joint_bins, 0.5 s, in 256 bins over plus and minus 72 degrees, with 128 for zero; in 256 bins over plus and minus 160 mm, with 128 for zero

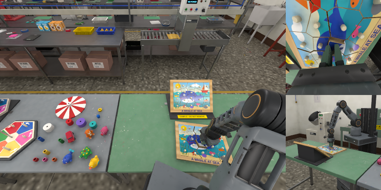R joints 7 36 125 0 20 51, 416 -46 52, 0 0 -100, -85 -53 0, 11. Torso joints 548. Base. Camera 13 197 776, 63 26 -74, 38 -92 0

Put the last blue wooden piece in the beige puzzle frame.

128 132 127 128 125 128 0 128 128 128 128
